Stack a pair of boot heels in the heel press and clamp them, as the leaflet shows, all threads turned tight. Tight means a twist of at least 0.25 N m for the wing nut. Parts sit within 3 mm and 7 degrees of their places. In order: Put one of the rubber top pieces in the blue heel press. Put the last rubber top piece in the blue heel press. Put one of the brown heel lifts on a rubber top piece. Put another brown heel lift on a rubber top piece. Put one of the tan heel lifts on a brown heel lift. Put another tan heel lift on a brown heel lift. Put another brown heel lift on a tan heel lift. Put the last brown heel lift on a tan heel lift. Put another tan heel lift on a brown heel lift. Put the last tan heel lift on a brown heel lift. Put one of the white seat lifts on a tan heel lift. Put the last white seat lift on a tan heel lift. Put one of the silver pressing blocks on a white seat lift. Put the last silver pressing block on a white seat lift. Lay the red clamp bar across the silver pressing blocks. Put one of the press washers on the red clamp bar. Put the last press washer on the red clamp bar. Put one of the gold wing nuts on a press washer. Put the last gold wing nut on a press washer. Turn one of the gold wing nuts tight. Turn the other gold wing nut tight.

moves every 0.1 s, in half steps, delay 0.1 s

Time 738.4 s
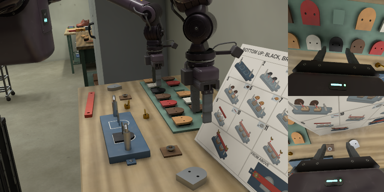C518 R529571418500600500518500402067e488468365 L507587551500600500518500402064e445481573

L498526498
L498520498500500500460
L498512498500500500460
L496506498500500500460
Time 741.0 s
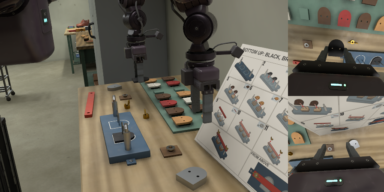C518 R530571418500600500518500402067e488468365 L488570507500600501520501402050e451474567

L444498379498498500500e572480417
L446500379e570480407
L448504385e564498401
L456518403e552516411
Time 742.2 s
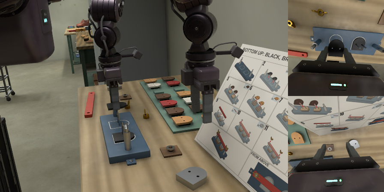C518 R529571418500600500518500402067e488468365 L471578466500600500522500402050e477477532

hold
L498500506
hold
hold
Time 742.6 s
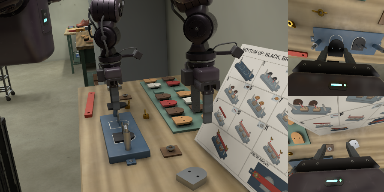C518 R530571418500600500518500402067e488468365 L471578467500600500522500402050e477477532

hold
L498504500
L498512500
L498514500
L498514502
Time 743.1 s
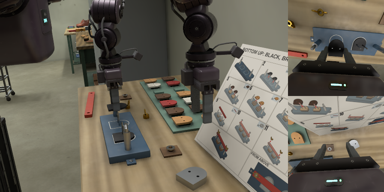C518 R529571418500600500518500402067e488468365 L471580467500600500522500402050e477478532

L498514502
L498514502
L498518502
L498524502
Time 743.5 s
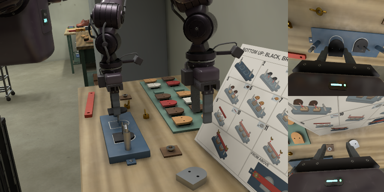C518 R530571418500600500518500402067e488468365 L471583467500600500522500402050e477481532

L496530502
L496532502
L498528502
L498524502
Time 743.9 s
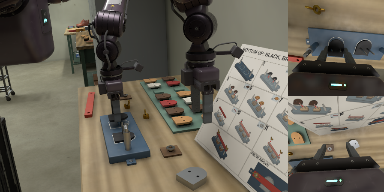C518 R530571418500600500518500402067e488468365 L471590467500600500521500402050e478485530

L498518502
L498512502500500500513
hold
hold
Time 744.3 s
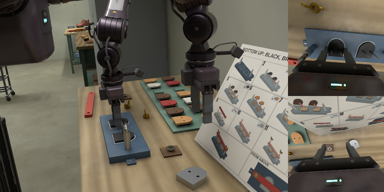C518 R529571418500600500518500402067e488468365 L471593467500600500522500402051e478487530

hold
hold
hold
hold
hold
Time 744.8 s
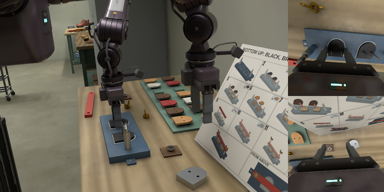C518 R530571418500600500518500402067e488468365 L471593467500600500522500402056e478487530

L498496500
R496498506 L498486500
R496498514 L498470502
R493498532 L498442504
